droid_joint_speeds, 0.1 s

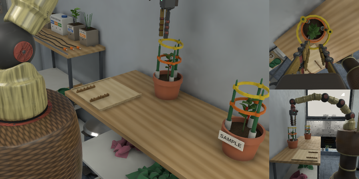R joints -15 42 21 42 0 75 44, 791 202 1134, 0 0 -100, -49 -87 0, 29. Torso joints 320. Camera -160 -783 1501, 56 70 -44, 79 -61 3

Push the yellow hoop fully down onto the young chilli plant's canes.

[-0.09, 0.06, -0.04, -0.05, 0.02, 0.02, 0.18, 0.78, 0.000]
